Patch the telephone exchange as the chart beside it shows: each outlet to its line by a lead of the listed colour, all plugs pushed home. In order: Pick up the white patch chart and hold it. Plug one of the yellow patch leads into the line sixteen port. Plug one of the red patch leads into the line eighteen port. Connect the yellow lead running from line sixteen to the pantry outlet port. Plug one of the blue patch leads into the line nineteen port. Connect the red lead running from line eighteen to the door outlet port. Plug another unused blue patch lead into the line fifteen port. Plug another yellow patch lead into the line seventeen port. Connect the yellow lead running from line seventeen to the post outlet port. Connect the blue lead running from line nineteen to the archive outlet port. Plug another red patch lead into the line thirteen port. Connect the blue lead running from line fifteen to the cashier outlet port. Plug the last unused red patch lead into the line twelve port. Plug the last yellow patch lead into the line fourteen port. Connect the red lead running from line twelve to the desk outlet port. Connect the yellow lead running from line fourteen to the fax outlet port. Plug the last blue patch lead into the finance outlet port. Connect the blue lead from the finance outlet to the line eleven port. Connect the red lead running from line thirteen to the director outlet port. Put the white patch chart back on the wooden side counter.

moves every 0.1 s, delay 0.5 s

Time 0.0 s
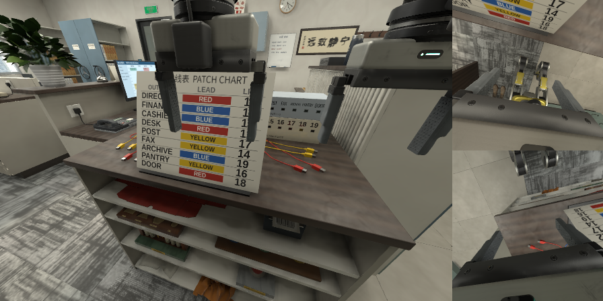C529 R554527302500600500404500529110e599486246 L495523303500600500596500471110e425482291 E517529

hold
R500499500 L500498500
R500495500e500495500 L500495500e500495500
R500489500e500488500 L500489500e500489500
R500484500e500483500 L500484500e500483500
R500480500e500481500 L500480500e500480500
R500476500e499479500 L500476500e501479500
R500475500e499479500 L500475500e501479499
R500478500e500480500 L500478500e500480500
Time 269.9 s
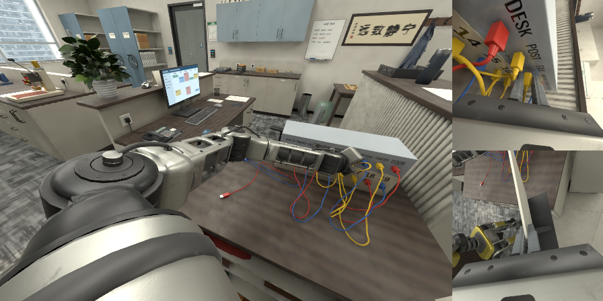C535 R631546222470581550594534500004e596514147 L621592362582535545548414480017e506557338 E555535

L498500499
hold
hold
hold
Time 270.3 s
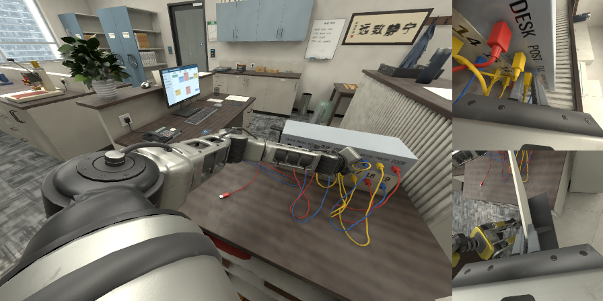C535 R631546222470581550594534500004e595514146 L620591362584532543543412481017e503559338 E555535

L499500500499500500500
hold
hold
hold
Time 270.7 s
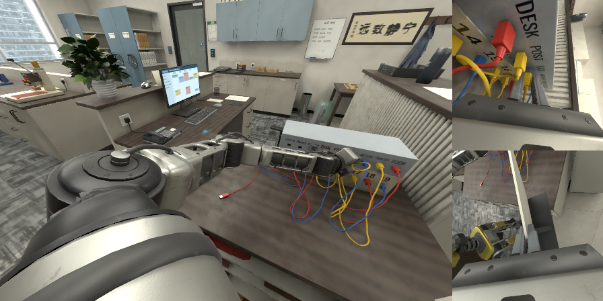C535 R631547222470581550594535500004e595514146 L620592361586529542540410481017e502562338 E555535

L499500499500500498500
L499501498500501497500e497509498
Le497508498
L500500500
L501499502
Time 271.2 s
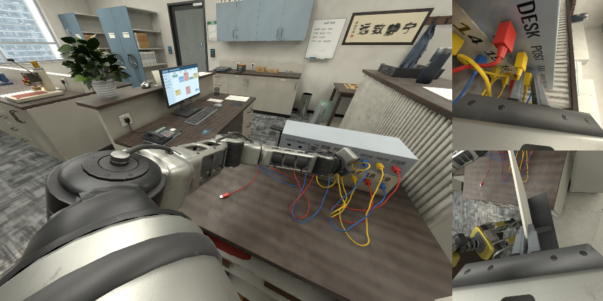C535 R631547222470581550594535500004e595514146 L620592361586530541540410482017e501562338 E555535

L502499504
L503499505
L502500507
L502500509
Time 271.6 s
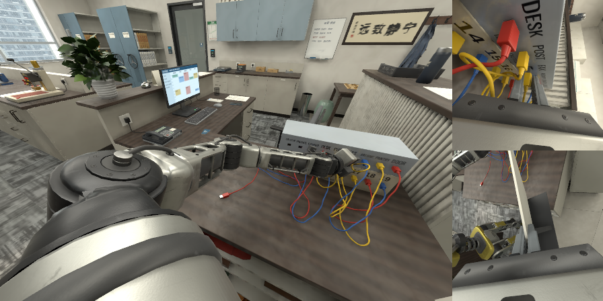C535 R631547222470582550594535500004e595514146 L620592361587528541537409482017e500564337 E555535

L502501511500499500500
L503501513
L504501515
L505501518
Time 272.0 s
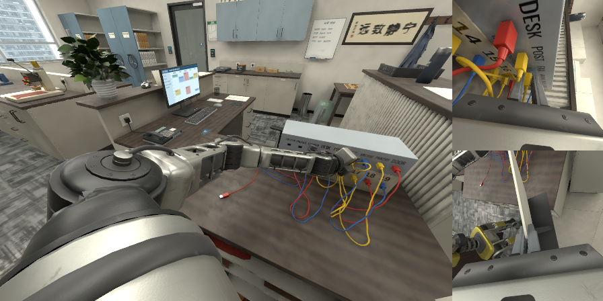C535 R631546222470581550594534500004e595514146 L621592361587528540537409482016e501564337 E555535

L500501502500499500500
L498501502501498500500
hold
hold
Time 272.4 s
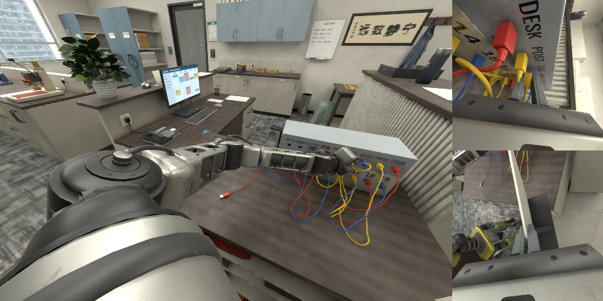C535 R631546222470581550594534500004e595514147 L621592362588528539537409482016e502564337 E555535

hold
hold
L498500500500499501500
L498500498
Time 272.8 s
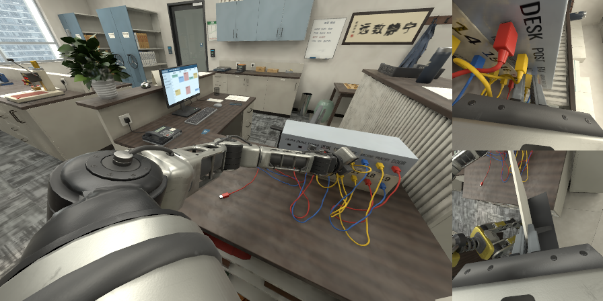C535 R631547222470582550594535500004e595514146 L621592361588527539536409482012e501564337 E555535

hold
hold
L499499499
hold
hold
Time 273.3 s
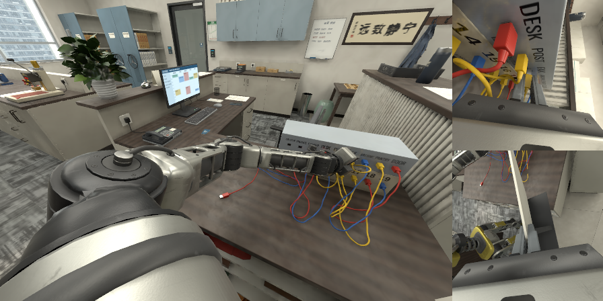C535 R631547222470581550594535500004e595514146 L620592362587528540537409482012e501564337 E555535

hold
Le500509496
Le499518491
L500501499e499522488
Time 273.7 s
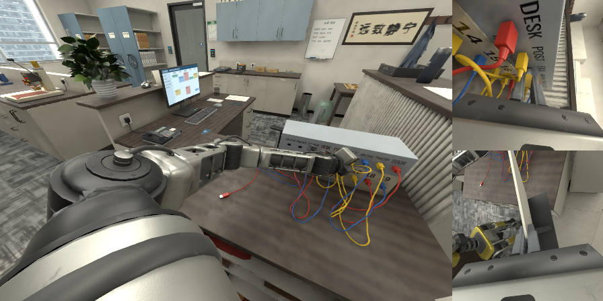C535 R631546222470581550594535500004e595514146 L620592361587528540537409482012e501564337 E555535

Le500521487
L500500500e501520486
Le502520485
Le502519484
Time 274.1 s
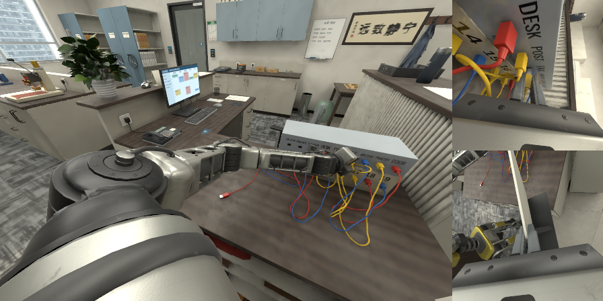C535 R631547222470581550594535500004e595514146 L620592361587528540537409482012e500566336 E555535

Le504518483
Le505517481
Le506516480
Le507515479
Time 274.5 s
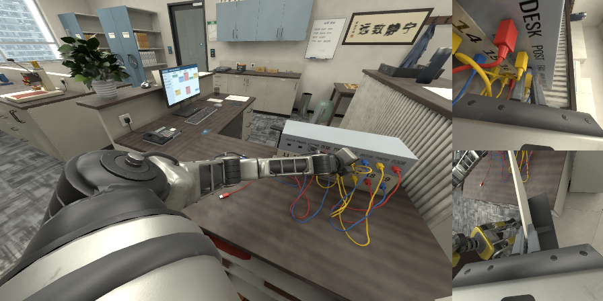C535 R631547222470582550594535500004e595514146 L620592361587528540537409482012e500575331 E555535

Le509513477
Le510511476
L499500500501499500500e511510477
Le508507483
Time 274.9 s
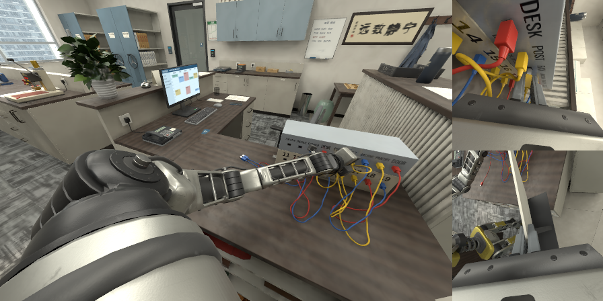C535 R631546222470581550594535500004e595514146 L620592361587528540537409482012e502583323 E555535

hold
hold
hold
L500500500498501495500
